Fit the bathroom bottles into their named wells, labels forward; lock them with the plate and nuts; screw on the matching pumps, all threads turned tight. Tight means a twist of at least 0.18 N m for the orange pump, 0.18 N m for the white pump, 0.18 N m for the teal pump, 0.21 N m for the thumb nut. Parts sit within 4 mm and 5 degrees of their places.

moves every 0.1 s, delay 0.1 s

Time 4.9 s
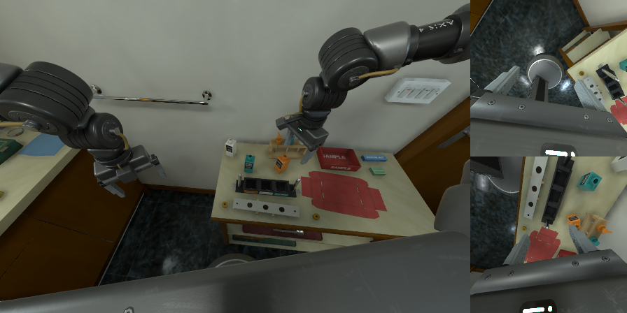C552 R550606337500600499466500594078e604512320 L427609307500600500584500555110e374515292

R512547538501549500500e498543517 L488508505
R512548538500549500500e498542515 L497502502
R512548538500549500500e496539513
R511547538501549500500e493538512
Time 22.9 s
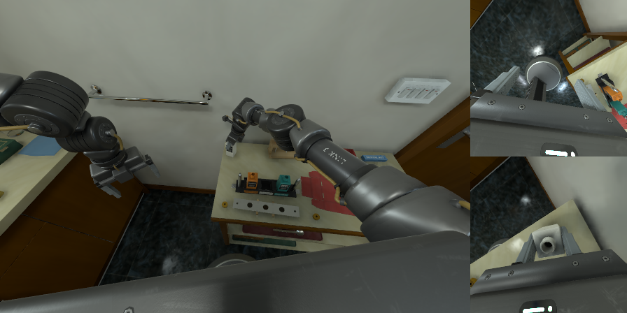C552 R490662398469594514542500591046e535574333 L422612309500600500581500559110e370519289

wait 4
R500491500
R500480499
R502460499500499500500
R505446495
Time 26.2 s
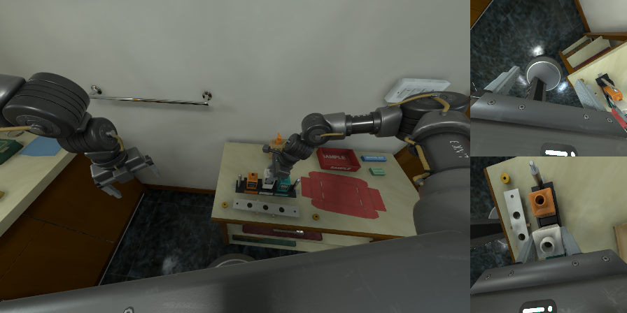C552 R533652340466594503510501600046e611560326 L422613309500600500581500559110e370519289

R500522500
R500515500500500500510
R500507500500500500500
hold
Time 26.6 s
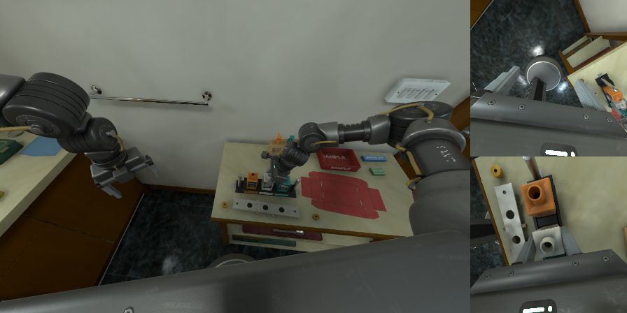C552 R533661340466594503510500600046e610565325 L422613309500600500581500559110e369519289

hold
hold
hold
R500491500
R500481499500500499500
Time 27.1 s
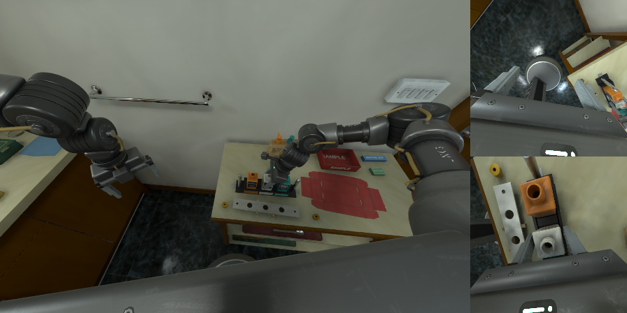C552 R533661340466594503510500600056e610566325 L422613309500600500581500559110e370519289

R500463495500500498500
R500451487499500495522e496461506
R498452470498501489500
R497465454498502482500
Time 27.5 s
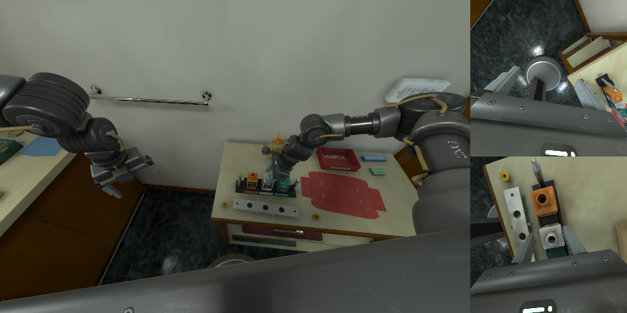C552 R533649338468595503510500600056e610557326 L422613309500600500581500559110e369519289

R498495447498502479500
R499523451498502480500
R500547464498502485500
R501554479498501491500e464541509
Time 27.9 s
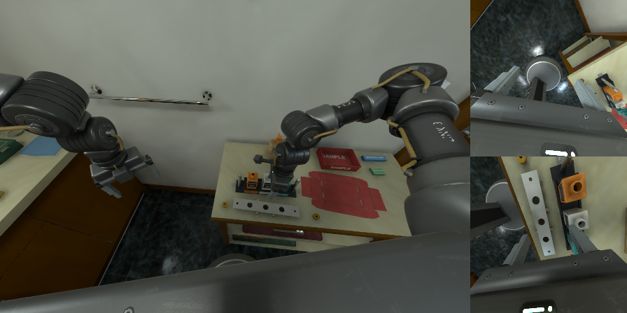C552 R533644320492600501513500599078e591549335 L422612309500600500581500559110e370519290

R502546492e484536501
R502531497
R500515499
hold
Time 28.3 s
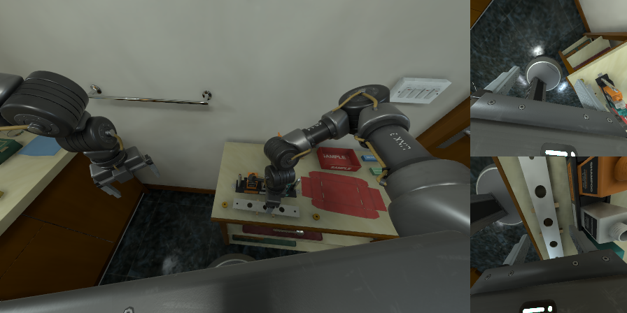C552 R533661314500600499514501599078e581563336 L422612309500600500581500559110e369519289

hold
hold
hold
R500506500
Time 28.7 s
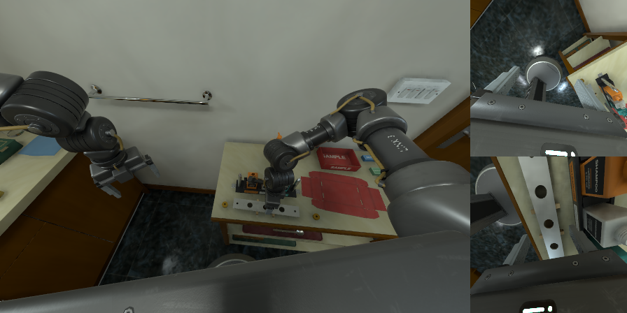C552 R533663315500600500514500599078e582564337 L422612309500600500581500559110e370519289

R500514500501500500488
R500525500
R500530500
R500527500
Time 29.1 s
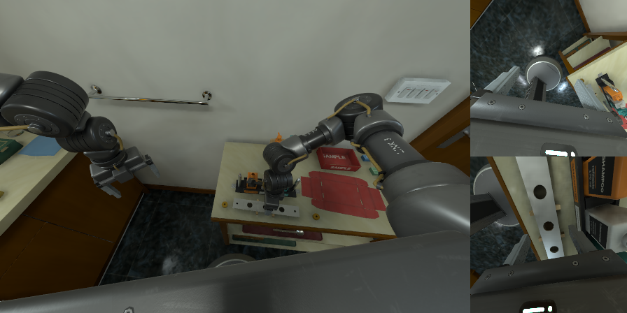C552 R533668315500600500514500599070e581568336 L422612309500600500581500559110e370519289

R500518500
R500509500
R500505500
hold
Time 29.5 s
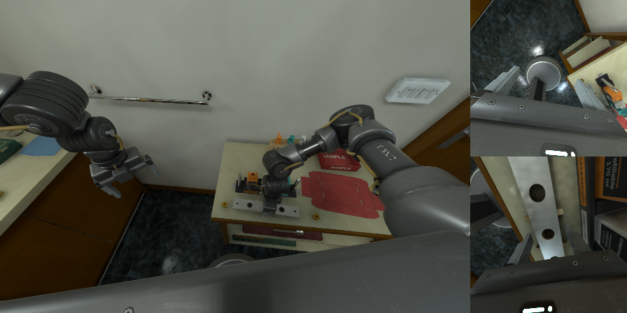C552 R533676315500600500513500599066e581575334 L422612309500600500581500559110e369519289

hold
hold
R500500500500500500468
hold
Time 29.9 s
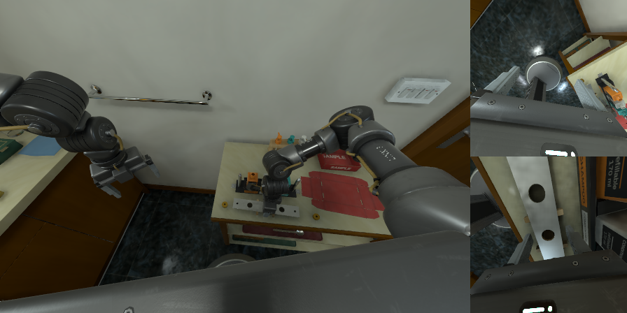C552 R533676315500600500514500599066e581575334 L422612309500600500581500559110e370519289

hold
hold
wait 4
R500493500
R500484500
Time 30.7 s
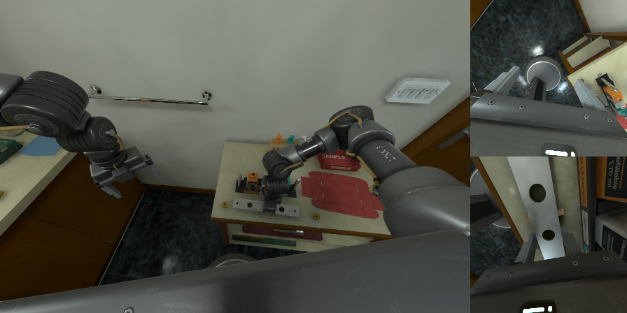C552 R533676315500600500514500599047e581575334 L422612309500600500581500559110e370519289

R500467501
R501454503e501462507
R501443508e504450507
R502441513500499500500e508446504
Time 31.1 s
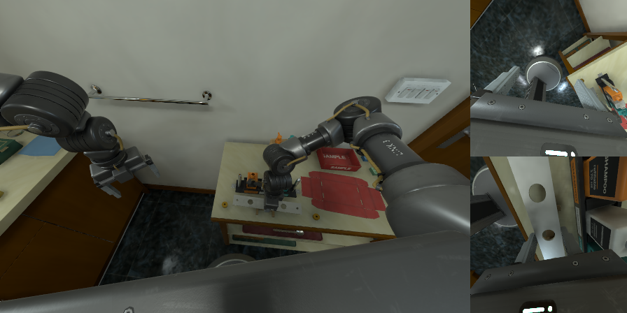C552 R533665315500600501514499599047e582567336 L422612309500600500581500559110e370519289

R504446525
R505457537499498500500
R507476547499497500500
R507493549500497500500
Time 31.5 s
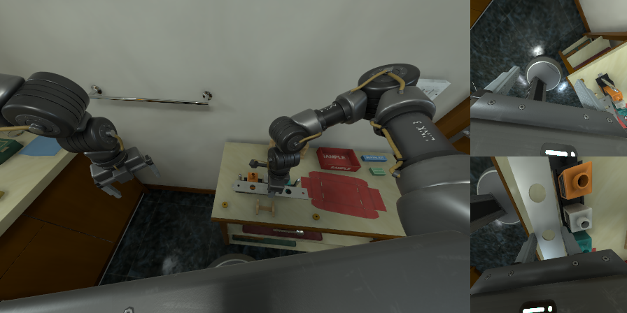C552 R534645324500600500512500599047e587548337 L422613309500600500581500559110e370519290

R505506538
R503509523
R501506509
R500502502
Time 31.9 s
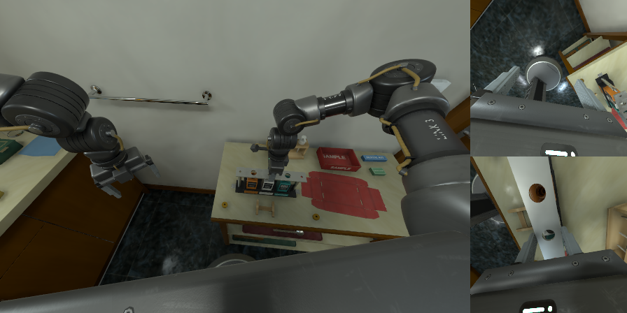C552 R536645339500600500509500600047e589547335 L422613309500600500581500559110e369519289

hold
hold
hold
R500500500
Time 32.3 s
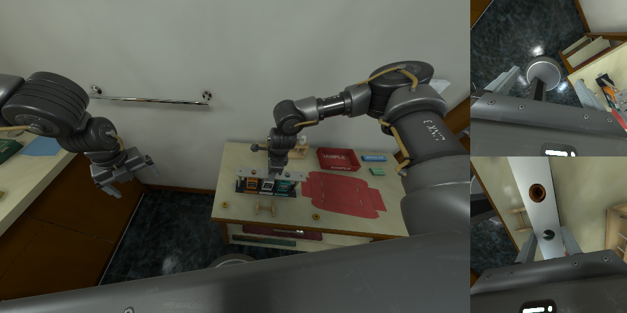C552 R536646340500600500509500600047e589548336 L422613309500600500581500559110e370519289

R500502499
R499503499
R499505499
R499505499500499500500
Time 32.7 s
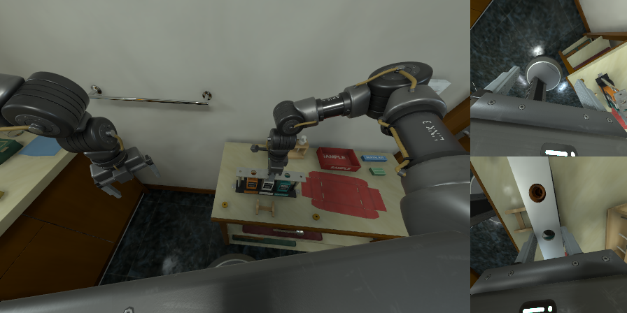C552 R536647340500600500509500600047e589549335 L422613309500600500581500559110e370519289

R500506499
R500505500
R500505500
R500505500
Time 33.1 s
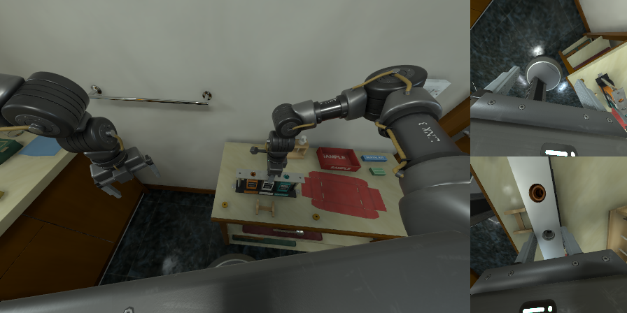C552 R536649340500600500508500600047e589550336 L422613309500600500581500559110e370519289

R500505500
R500505500
R500505500
R501505499
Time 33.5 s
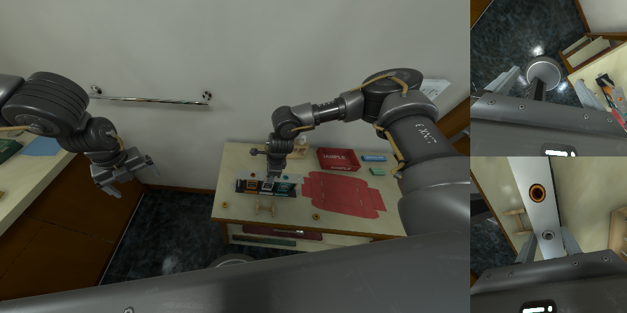C552 R536651340500600500508500600047e588552336 L422613309500600500581500559110e370519289

R500504499
R500503500500500500515
hold
hold
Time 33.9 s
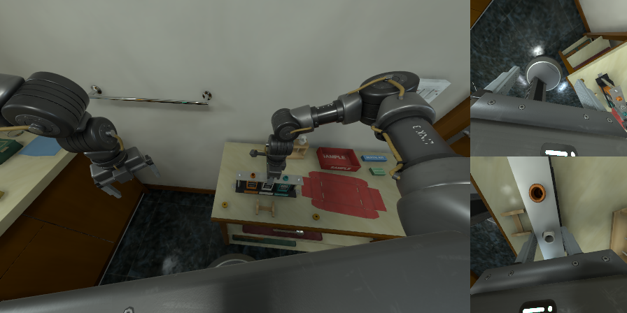C552 R536653340500600500509500600047e588554336 L422613309500600500581500559110e370519289

hold
hold
hold
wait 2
R499491499
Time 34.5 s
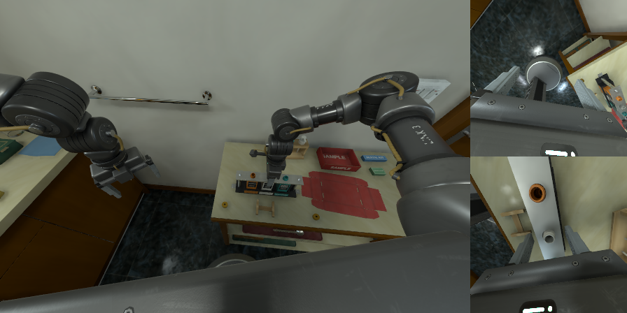C552 R536653340500600500508500600062e588554336 L422613309500600500581500559110e370519289

R494481497500498500488e496484501
R479471491500492500500e481477504
R463468484500486500500e467475507
R446473477500480500500
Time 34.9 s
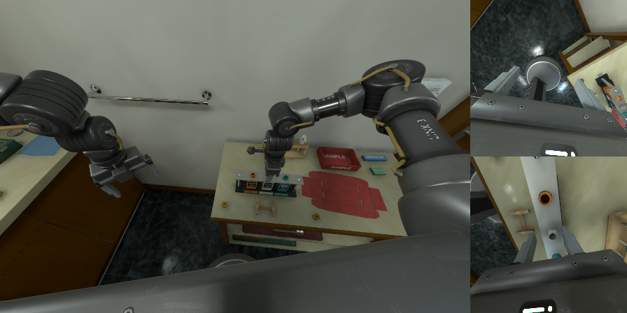C552 R531644337500600500502500600050e585547336 L422612309500600500581500559110e369518289

R437484473500477500500
R434498471499475499500
R435506472499476500500
R440521474500478500500
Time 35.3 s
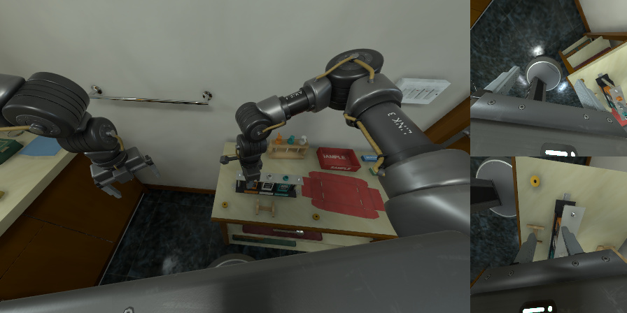C552 R507640327501600500471500596050e563544339 L422613309500600500581500559110e370519289

R447535477500480501500
R461549483500485500500e453536491
R476555490500491501500e469540491 Le500499499
R490548496500496501500
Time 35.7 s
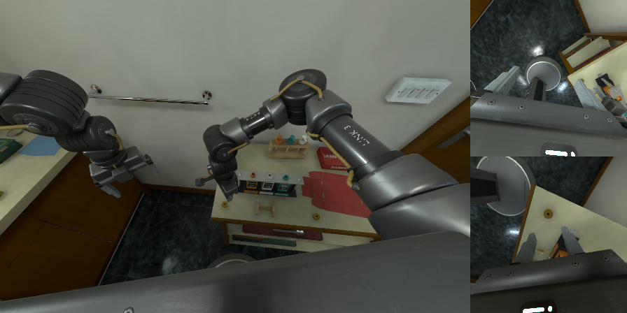C552 R488653319501600500448501586050e539552337 L422611309500600500581500559110e370518289

R497532499
R502518500
R501505500501500500500
hold
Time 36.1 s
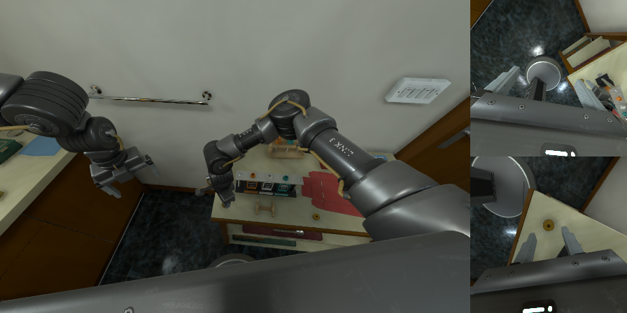C552 R486666318500600499447500585050e535564334 L422612309500600500581500559110e370519289

hold
hold
R501506500
R501514500500500500493
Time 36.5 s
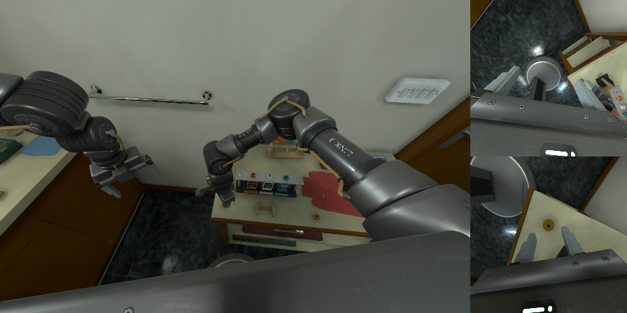C552 R486666318500600500446500584050e535564334 L422612309500600500581500559110e370519289

R500524500
R499528500
R499524500
R501515500500500501500
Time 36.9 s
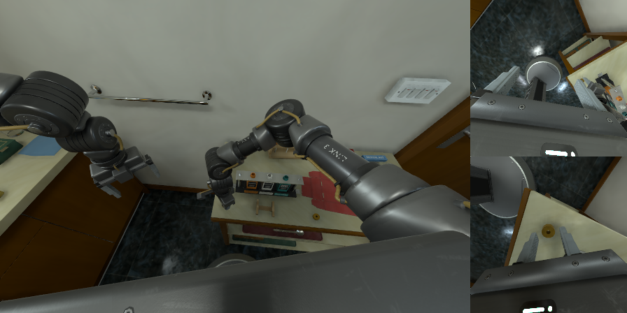C552 R486676318501600500446500584043e534570333 L422612309500600500581500559110e370519289

R500508500
hold
hold
R500500500
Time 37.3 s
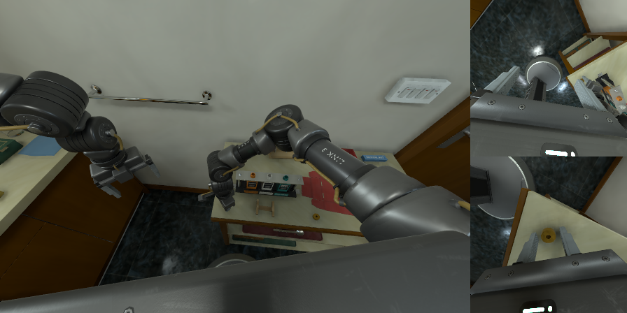C552 R486679318500600500446500584043e534574332 L422612309500600500581500559110e370519289

R500500500500500500469
hold
R501500500
hold
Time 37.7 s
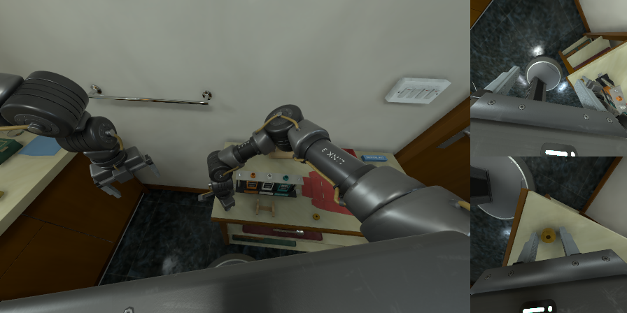C552 R486679318500600500446500584035e534574332 L422612309500600500581500559110e370519289

hold
hold
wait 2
R500492500
R500481501
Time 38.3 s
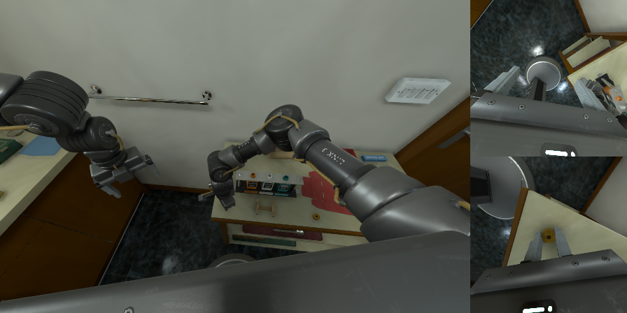C552 R486679318500600500446500584025e534574332 L422612309500600500581500559110e370519289

R502462503500498500500
R504448505500495500500
R509438512500490499500
R514438520499483499500
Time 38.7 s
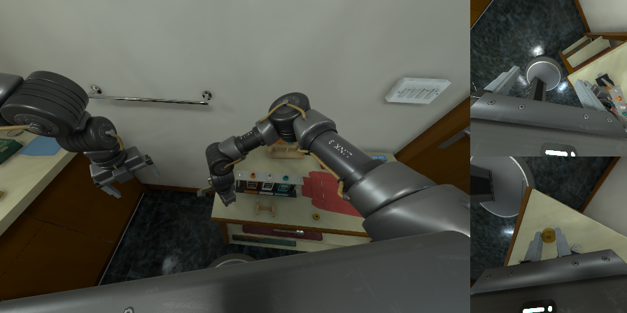C552 R487666319499600500444499583025e536564335 L422612309500600500581500559110e370519289

R521447533499473500500
R528460543499465500500
R532478547500462500500
R530491544500464500500
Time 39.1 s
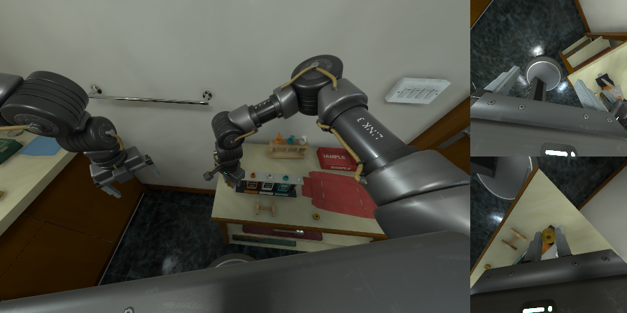C552 R495645331500600500420500560025e547545338 L422612309500600500581500559110e370519289

R523499533500472500500
R514499522500481500500
R506499510
R502500503501497500500
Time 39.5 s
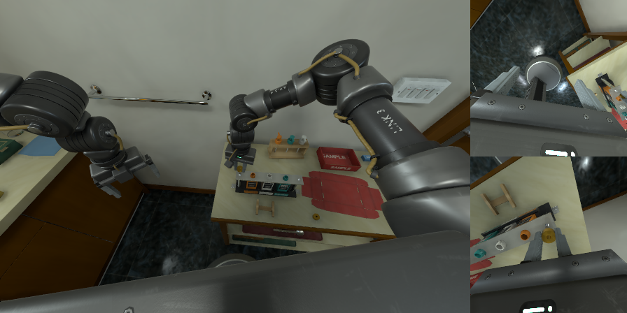C552 R504643344500600499403500525025e555540338 L422612309500600500581500559110e370519289

hold
hold
hold
hold
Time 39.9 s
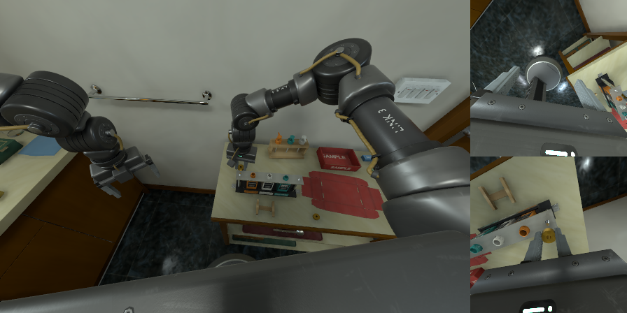C552 R504643346500600500403500522025e555540338 L422612309500600500581500559110e370519289

R499501499
R499502497
R499503496
R499504496
R499504496
